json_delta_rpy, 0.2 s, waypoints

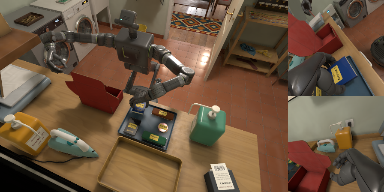R 561 -263 220, 4 80 -60, 100 -5 1, 20, tips 15 29 124, 21 64 126, 4 64 125, -12 65 122, -28 67 109. L 534 252 67, -1 0 -100, -7 100 0, 70, tips 16 -5 124, 21 -90 125, 4 -90 125, -13 -90 121, -26 -83 111. Base. Camera 1096 470 897, -60 -21 -77, -36 93 3

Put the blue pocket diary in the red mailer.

{"right": {"position": {"x": -0.1, "y": 0.0, "z": -0.1}, "thumb": {"thumb_x": 0.1, "thumb_y": -0.1, "thumb_z": 0.0}, "index": {"index_x": 0.0, "index_y": -0.7, "index_z": 0.1}, "middle": {"middle_x": 0.0, "middle_y": 0.1, "middle_z": 0.0}, "ring": {"ring_x": 0.0, "ring_y": -0.1, "ring_z": 0.0}, "little": {"little_x": 0.1, "little_y": -0.5, "little_z": 0.0}}, "left": {"position": {"x": -0.3, "y": -4.9, "z": 22.5}, "rotation": {"roll": 0.2, "pitch": -0.4, "yaw": 13.8}, "grip": 0.57, "thumb": {"thumb_x": 0.5, "thumb_y": -18.3, "thumb_z": -1.1}, "index": {"index_x": 0.0, "index_y": 9.7, "index_z": 0.1}, "middle": {"middle_x": 0.1, "middle_y": 6.7, "middle_z": -0.2}, "ring": {"ring_x": 0.1, "ring_y": 2.9, "ring_z": 0.0}, "little": {"little_x": -0.8, "little_y": -3.5, "little_z": -1.3}}}
